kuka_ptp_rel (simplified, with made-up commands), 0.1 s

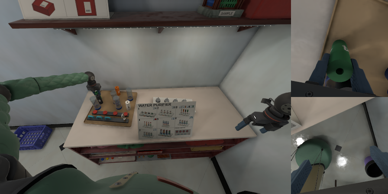R joints 101 99 -112 137 -99 84 -141, 438 -499 316, 0 0 -100, 0 -100 0, 110. L joints 70 61 -96 81 84 -66 29, 789 567 89, 0 0 -100, 13 -99 0, 37. Torso joints 861. Base. Head 7 47. Camera 139 9 819, 67 8 -74, 12 -99 0

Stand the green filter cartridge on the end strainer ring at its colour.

R: PTP_REL {A1 -0.05, A2 0.03, A3 -0.06, A4 0.01, A5 -0.09, A6 -0.08, A7 -0.01}
L: PTP_REL {A1 1.59, A2 0.60, A3 -0.88, A4 0.94, A5 0.51, A6 -0.62, A7 0.21}
L: GRIP(24.9)
